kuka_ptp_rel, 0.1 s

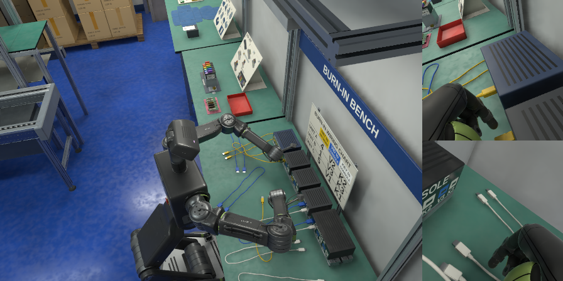R joints 102 48 -122 114 -107 101 -12, 416 -323 69, 10 -2 -99, -17 -99 1, 15, tips 15 25 125, 15 68 125, 6 44 74, -10 41 66, -21 40 59. L joints 91 9 -107 71 -120 96 -28, 611 110 90, 34 -4 -94, -15 -99 -2, 12, tips 15 -27 124, 15 -66 125, 6 -43 70, -10 -41 61, -22 -40 56. Torso joints 389. Base. Camera -103 -942 1498, 21 68 -70, 93 -36 -8

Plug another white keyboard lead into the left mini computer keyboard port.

R: PTP_REL {A1 -0.45, A2 -0.24, A3 -0.07, A4 -0.28, A5 -0.25, A6 -0.26, A7 0.18}
R: GRIP(15.7)
L: PTP_REL {A1 1.46, A2 2.79, A3 0.44, A4 4.59, A5 1.03, A6 1.91, A7 1.03}
L: GRIP(11.9)
SET_base({forward -0.3, left 0.1, turn_left 0.03})
